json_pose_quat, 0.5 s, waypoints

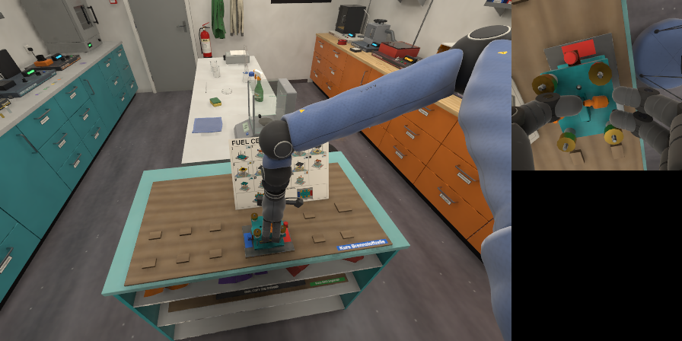R 550 -89 120, 2 0 -100, -98 19 -2, 32, tips 0 -28 159, 15 27 160, -15 27 160. Base. Head -4 42. Camera 140 -10 760, 74 -4 -67, -6 -100 0
{"arm": {"position": [0.550, -0.089, 0.120], "rotation": [0.005, -0.635, 0.772, -0.006], "gripper": 0.032, "thumb": [0.000, -0.028, 0.159], "index": [0.015, 0.027, 0.160], "middle": [-0.015, 0.027, 0.160]}, "base": [0.000, 0.000, 0.000], "head": [-0.063, 0.733]}

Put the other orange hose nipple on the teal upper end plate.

{"arm": {"position": [0.547, -0.088, 0.119], "thumb": [0.000, -0.028, 0.158], "index": [0.015, 0.027, 0.161]}, "head": [-0.066, 0.733]}
